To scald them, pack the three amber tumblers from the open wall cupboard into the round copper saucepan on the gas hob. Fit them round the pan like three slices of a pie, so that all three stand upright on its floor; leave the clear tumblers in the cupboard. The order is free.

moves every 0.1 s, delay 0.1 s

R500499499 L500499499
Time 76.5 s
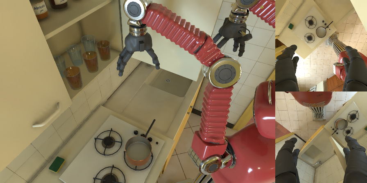C547 R589612410500600500404500473126t518426647i518574647m482574647r482426647e655594385 L499612389500600500596500527126t518574647i518426647m482426647r482574647e566594362

L498499501501499500500t500496500i500504500m500504500r500496500
L494499503503498501500t500493500i500508500m500508500r500492500
L487499507507496502500t500490500i500510500m500510500r500490500
L480499511511494504500t500490500i500510500m500510500r500490500
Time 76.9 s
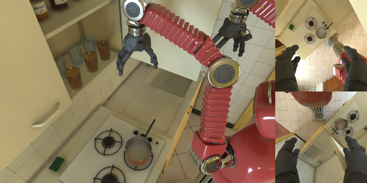C547 R589612410500600500404500473126t518426647i518574647m482574647r482426647e655594385 L498612390499600503596500529120t518568647i518432647m482432647r482568647e565594363

L474499515513492505500t500491500i500510500m500510500r500490500
L471499517515491506500t500493500i500504500m500504500r500496500
L469499519516490507500t500495500i500504500m500504500r500496500
L470498519516490508500t500502501i500507501m500507501r500493501
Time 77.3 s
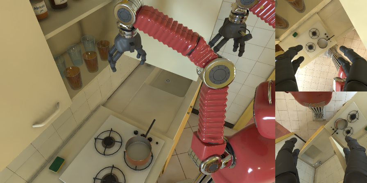C547 R589612410500600500404500473126t518426647i518574647m482574647r482426647e655594385 L486612398491597522592500540100t518557647i518442647m482442647r482558647e561593362

L470497520516490508500t500492501i500523500m500523500r500477500
L470496520515491509500t500502500i500501500m500501500r500499500
L469496520515491509500t500500499i500496499m500496499r500504499
L468496521515490510500t500502499i500489499m500489499r500511499
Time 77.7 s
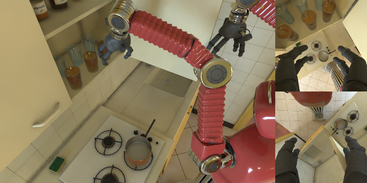C547 R589612410500600500404500473126t518426647i518574647m482574647r482426647e655594385 L473611407475588540585500552086t518555648i518453648m482453648r482547648e559594363

L469497521514490510500
L468498521513489511500
L470498520512490511500
L472499519512491510500
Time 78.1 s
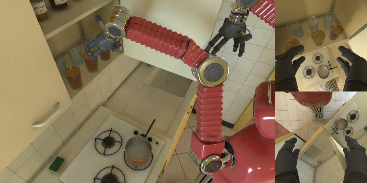C547 R589612410500600500404500473126t518426647i518574647m482574647r482426647e655594385 L457610417455573551575500566094t518555647i518445647m482445647r482555647e558596367

L478499515509493508500
L484500510506494506500
L491499505504497504500
L497498501502499502500
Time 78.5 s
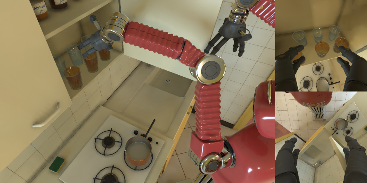C547 R588612410500600500404500473126t518426647i518574647m482574647r482426647e655594385 L450610423445563554570500572094t518555647i518445647m482445647r482555647e558598371

hold
L501499498
hold
Le501502504
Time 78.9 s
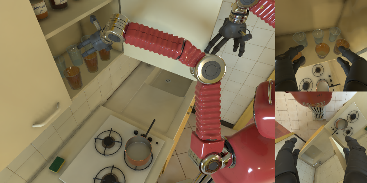C547 R589612410500600500404500473126t518426647i518574647m482574647r482426647e655594385 L450610422444563554570500572094t518555647i518445647m482445647r482555647e558598371

Le500509514
Le499514521
Le498517524
Le497518524
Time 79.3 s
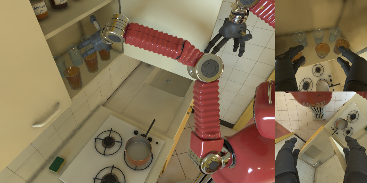C547 R589612410500600500404500473126t518426647i518574647m482574647r482426647e655594385 L450610422444563554570500572094t518555647i518445647m482445647r482555647e558603378

Le495519523
L500499499e493520522
Le491521521
Le489521519
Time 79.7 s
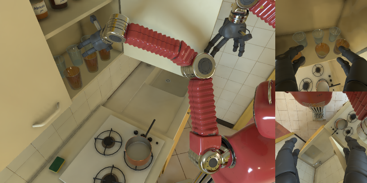C547 R589612410500600500404500473126t518426647i518574647m482574647r482426647e655594385 L450610423444563554570500572094t518555647i518445647m482445647r482555647e556609385

Le488522518
Le486522516
Le485522515
Le483522513
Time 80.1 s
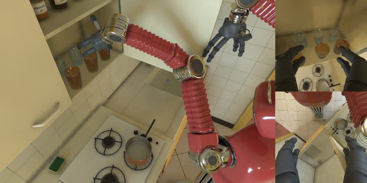C547 R589612410500600500404500473126t518426647i518574647m482574647r482426647e655594385 L450610423444563554570500572094t518555647i518445647m482445647r482555647e551618392

Le481523512
Le480523510
Le479522508
Le478522505
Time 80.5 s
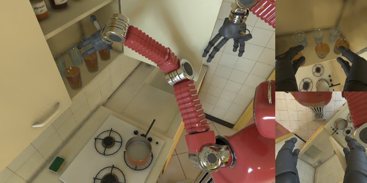C547 R589612410500600500404500473126t518426647i518574647m482574647r482426647e655594385 L450610423444563554570500572094t518555647i518445647m482445647r482555647e543627397

Le477521503
Le476521501
L500498499e477520500
Le478516498
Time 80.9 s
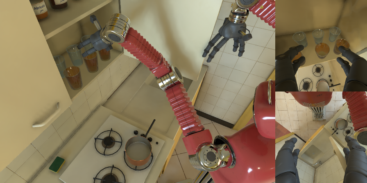C547 R589612410500600500404500473126t518426647i518574647m482574647r482426647e655594385 L450610423444563554570500572095t518555647i518445647m482445647r482555647e531638399

hold
hold
hold
L498502503501499501500t500496500i500502500m500502500r500498500e504500503
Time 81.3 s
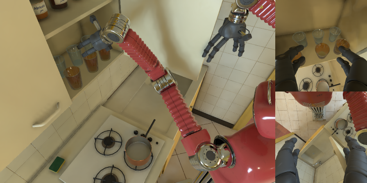C547 R589612410500600500404500473126t518426647i518574647m482574647r482426647e655594385 L450610423444563554570500572095t518555647i518445647m482445647r482555647e528640398

L493507507501498502500t500497500i500501500m500501500r500499500e509504506
L488515514502497502500t500490500i500511501m500511501r500489501
L484519520503497503500t500500499i500502500m500502500r500498500
L481521522503496504500t500501500i500503500m500503500r500497500
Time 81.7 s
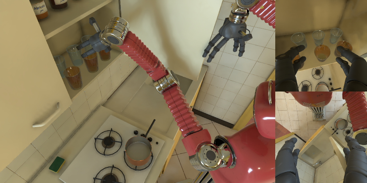C547 R589612410500600500404500473126t518426647i518574647m482574647r482426647e655594385 L446614427441560554568500574083t518549647i518450647m482450647r482550647e531642400

L482519520503496504500t500491500i500517499m500517499r500483499
L487515514t500501500i500499500m500499500r500501500
L493508508502499502500t500502500i500496500m500496500r500504500
L497503502
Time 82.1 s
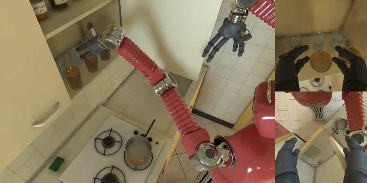C547 R588612410500600500404500473126t518426647i518574647m482574647r482426647e655594385 L439622435437556553564500576075t518547647i518456647m482456647r482544647e530650403

L499500500
hold
hold
hold
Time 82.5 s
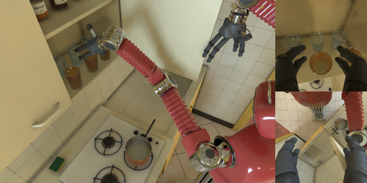C547 R589612410500600500404500473126t518426647i518574647m482574647r482426647e655594385 L438623436436555554564500577085t518551647i518450647m482450647r482550647e530652404

hold
L501498498
L501497497
hold
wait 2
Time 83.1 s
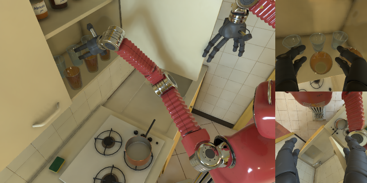C547 R589612410500600500404500473126t518426647i518574647m482574647r482426647e655594385 L439622435436555554564500577085t518551647i518450647m482450647r482550647e530651403

L501505499t500495500i500502500m500502500r500498500
L501511499t500492500i500506500m500506500r500494500
L501513499t500489500i500509500m500509500r500491500
L501509499t500491500i500511500m500511500r500489500
Li500505500m500505500r500495500
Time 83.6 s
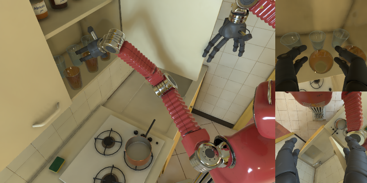C547 R589612410500600500404500473126t518426647i518574647m482574647r482426647e655594385 L439627435436555554564500577069t518541647i518456647m482456647r482544647e531656405

L501500499t500497500i500505500m500505500r500495500
Li500504499m500504499r500496499
Lt500489498i500517497m500518497r500482497
Lt500481495i500528493m500530493r500470493
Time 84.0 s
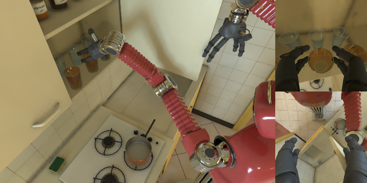C547 R589612410500600500404500473126t518426647i518574647m482574647r482426647e655594385 L439628435436555554564500577058t518537647i518463646m482460647r482540647e531656405

Lt500481495i500526493m500532492r500468492
Lt500509501i500489502m500503500r500497500
Lt500516504i500479505m500503500r500496500
Lm500504500
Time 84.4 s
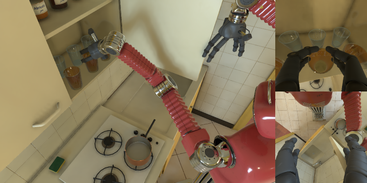C547 R589612410500600500404500473126t518426647i518574647m482574647r482426647e655594385 L439628435436555554564500577021t518521643i518485642m482461646r482539646e531656405

Lm500506500r500494500
Lt500501500r500493500e504495501
Lm500507500e510491502
Lm500508500r500492500e512488502
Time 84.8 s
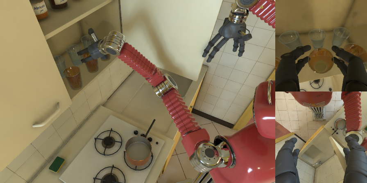C547 R588612410500600500404500473126t518426647i518574647m482574647r482426647e655594385 L439628435436555554564500577056t518536647i518464646m482460647r482540647e532655405

L501497498m500509499r500491499
L501494497m500509499
L504492493500498500500m500510499r500490499
L509490488500496500500r500489499
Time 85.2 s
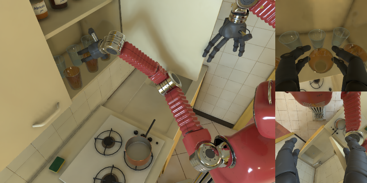C547 R589612410500600500404500473126t518426647i518574647m482574647r482426647e655594385 L439627435436555554564500577056t518536647i518464646m482461647r482539647e535652406

L517490481500494500500m500511498
L525492472500491500500m500512498r500488498
L530499468500488500500
L530506466500487500500m500513498r500487498
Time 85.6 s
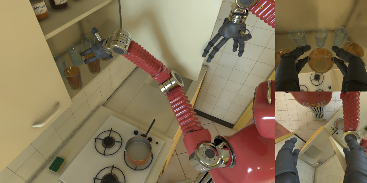C547 R589612410500600500404500473126t518426647i518574647m482574647r482426647e655594385 L447624426430555547556500583056t518536647i518464646m482461647r482539647e542654408

L526518471500489500500r500487498
L521531477500491500500m500514498r500486498
L501498501500500500500m500515498
L502498500r500485497
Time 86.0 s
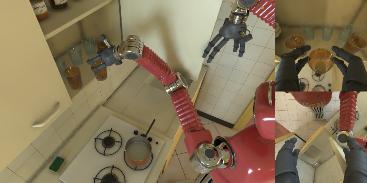C547 R588612409500600500404500473126t518426647i518574647m482574647r482426647e655594385 L452626418427554541548500588056t518536647i518464646m482461647r482539647e545657410

Lm500516497
Lr500484497
Lm500517497
Lm500517497r500483497
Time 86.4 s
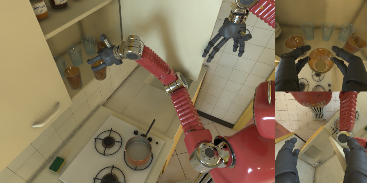C547 R588612410500600500404500473126t518426647i518574647m482574647r482426647e655594385 L452626419426554541548499588056t518536647i518464646m482461647r482539647e545657410

Lm500518497
R501499500 Lr500482497e493504499
Lm500519497e483513498
Lr500481497e475518496
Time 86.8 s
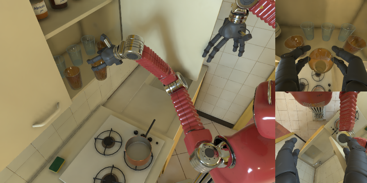C547 R589612410500600500404500473126t518426647i518574647m482574647r482426647e655594385 L452626419426554541548499588056t518536647i518464646m482461647r482539647e544657410

Lm500520496e472520494
Lr500480496e471518492
L500498498m500521496r500479496e471515490
Le470515488
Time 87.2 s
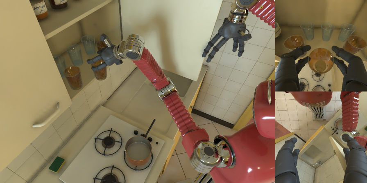C547 R588612410500600500404500473126t518426647i518574647m482574647r482426647e655594385 L452626419426554540548500588056t518536647i518464646m482461647r482539647e533665408

Lm500522496r500478496
hold
Lm500523496r500477496
L502498499
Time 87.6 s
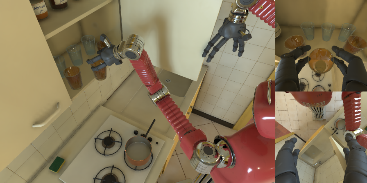C547 R588612410500600500404500473126t518426647i518574647m482574647r482426647e655594385 L452626419426554540548500588056t518536647i518464646m482461647r482539647e526669405

Lm500524495
Lr500476495
L500499498
L501498494500498500500m500525495r500475495
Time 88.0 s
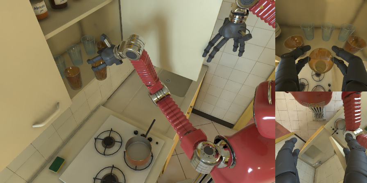C547 R589612410500600500404500473126t518426647i518574647m482574647r482426647e655594385 L452626419426554541548499588056t518536647i518464646m482461647r482539647e526669405

L501497488500495501500e502501501
L501499479501492502500m500526495r500474495e508500504
L502503473501489502500e517503508
L503515475500489502500m500527494r500473494e523512511
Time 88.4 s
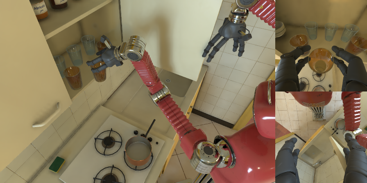C547 R589612410500600500404500473126t518426647i518574647m482574647r482426647e655594385 L452626414423553536543500591056t518536647i518464646m482462647r482539647e527669405

L506529481500491501500e529522512
L508543488500493501500r500472494e532533511
L509553492500494501500m500528494e528545506
L509556494500495500500e524552501
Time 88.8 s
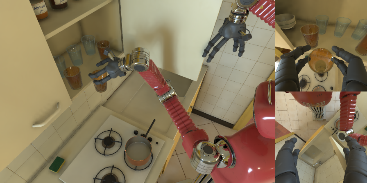C547 R589612410500600500404500473126t518426647i518574647m482574647r482426647e655594385 L454637406418551527531500595056t518536647i518464646m482462647r482539647e538677410

L509556494500495500500m500529493r500471494
L509555494500495500500
L510554494500496500500r500470493e520555486
L512554494500497500500m500530493e521555482
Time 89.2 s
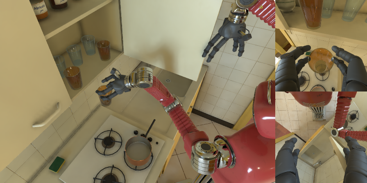C547 R588612410500600500404500473126t518426647i518574647m482574647r482426647e655594385 L458664403416550520523500597056t518536647i518464646m482461647r482538647e550705407

L514554495499497500500
L518553495m500531493r500469493e527550475
L521552494500500499500m500531492e517556463
L523550494500500498500e513557455
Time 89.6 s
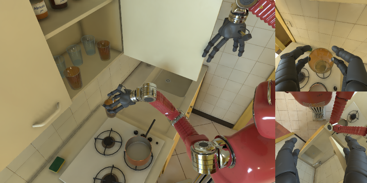C547 R588612410500600500404500473126t518426647i518574647m482574647r482426647e654594385 L464687402415550517520500598056t518536647i518464646m482462647r482538647e560728396

L523552494500500498500m500532492r500468492e514554449
L522551495500501498500e517547447
L523551495m500533492e514545439
L524549494r500467491e508541432
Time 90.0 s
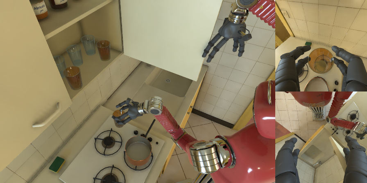C547 R588612410500600500404500473126t518426647i518574647m482574647r482426647e655594385 L472707400416552518520500598056t518536647i518464646m482462647r482538647e565745379

L524547492500501499500m500533491e505534429
L525546490499501498500m500534491r500466491e514524435
L526543489e517516438
L528543489500501498500e523510441
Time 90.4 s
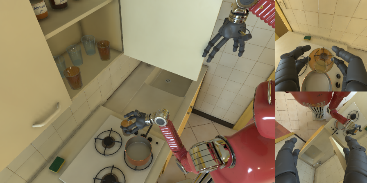C547 R588612410500600500404500473126t518426647i518574647m482574647r482426647e655594385 L482727397417553518522500598056t518536647i518464646m482462647r482538647e569759351

L528541489m500535490r500465490e521506442
L526539489500501499500e516502444
L524538489e516498449
L519529491500501499500m500536490r500464490e509497462
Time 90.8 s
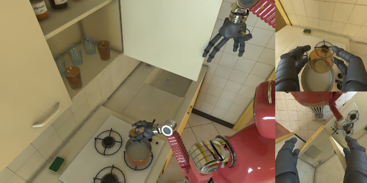C547 R589612410500600500404500473126t518426647i518574647m482574647r482426647e655594385 L495747392418554519523500597056t518536647i518464646m482462647r482538647e579762321

L513519494e497498473
L507509497e492499484
Lm500537489r500463489e495499495
hold
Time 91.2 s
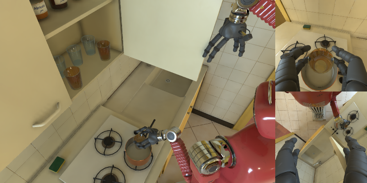C547 R589612410500600500404500473126t518426647i518574647m482574647r482426647e655594385 L500755390418555520523500597056t518536647i518464646m482462647r482538647e578761313

Lm500538489
Lr500462489
L500502498500502500500r500462488
L500507497500505500500m500538488
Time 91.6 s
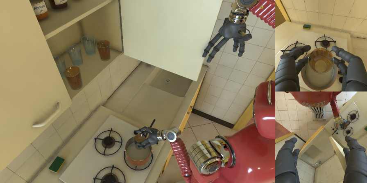C547 R589612410500600500404500473126t518426647i518574647m482574647r482426647e655594385 L500755390419555520524500597056t518536647i518464646m482462647r482538647e578761312

L500514494500510500500m500539488
L500519491500515500500r500461488
L499520489500518500500
L499517489500519500500
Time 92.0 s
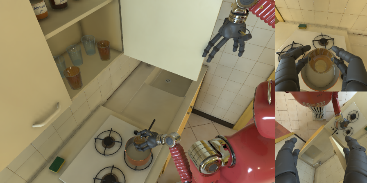C547 R589612410500600500404500473126t518426647i518574647m482574647r482426647e655594385 L500761388422555530536500593056t518536647i518464646m482462647r482538647e576759301

L499513490500520500500m500540487r500460487
L499510491500519500500
L499507492500517500500e453468454
L499505492500515500500e433458456
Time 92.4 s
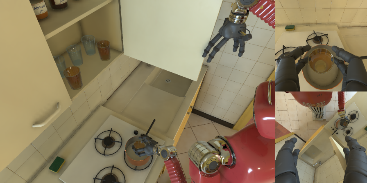C547 R589612410500600500404500473126t518426647i518574647m482574647r482426647e655594385 L499767385433555550560500580056t518536647i518464646m482462647r482538647e564750279

L498505493500515500500e422449463
L498508492500516499500e424441471
L499509492500518499500e439443480
L500509493500517500500e460454487
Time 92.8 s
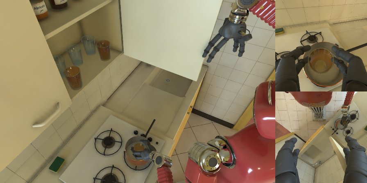C547 R588612410500600500404500473126t518426647i518574647m482574647r482426647e655594385 L499770382446555564576500564056t518536647i518464646m482462647r482538647e535730263

L500511493499515500500
L500513495500511500500e484480498
L499515497500506500500e489491501
L500514499e494500503
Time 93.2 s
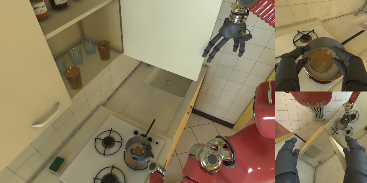C547 R589612410500600500404500473126t518426647i518574647m482574647r482426647e655594385 L500775380461555574588500547056t518536647i518464646m482462647r482538647e522715259

L500511500e497503503
L501507500e496501503
L500503499e496499502
L500501499500501500500
